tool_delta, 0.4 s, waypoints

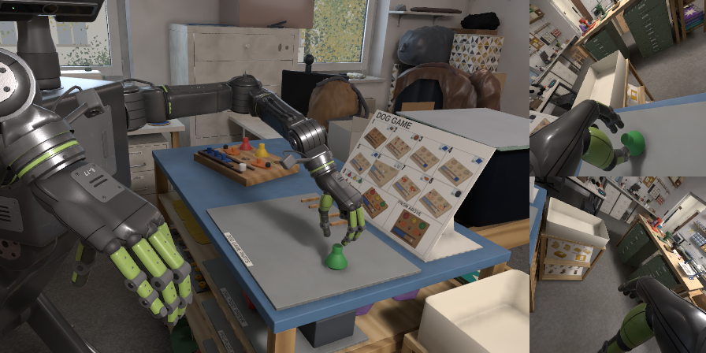R -130 269 364, 0 100 0, 97 0 -25, 96, tips 15 -12 123, 21 106 124, 4 106 125, -13 107 122, -28 104 102. L 173 441 805, -1 100 0, -81 -1 59, 31, tips 15 -24 125, 24 -70 126, 6 -70 125, -10 -40 66, -21 -39 59. Base. Camera 526, 1 36 93, 100 -4 0

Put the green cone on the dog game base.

R500500500500500500500 L499495532500500500499t500500500i500500500m500500500r500499499l500499499 B500500500
